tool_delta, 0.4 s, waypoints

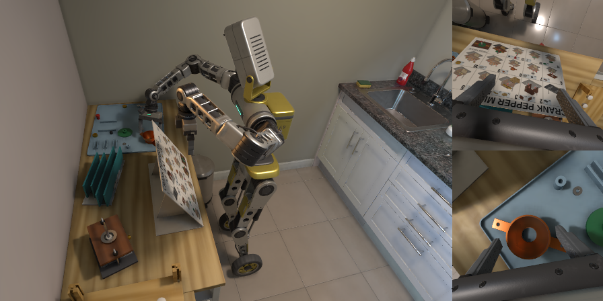R -337 988 1243, -7 93 -36, -98 0 21, 97. L -87 702 845, 0 100 0, 25 0 -97, 110. Base. Camera 1047, 5 66 75, 100 -8 0

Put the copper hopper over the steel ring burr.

R496500509500500500500 L500500500 B500500500
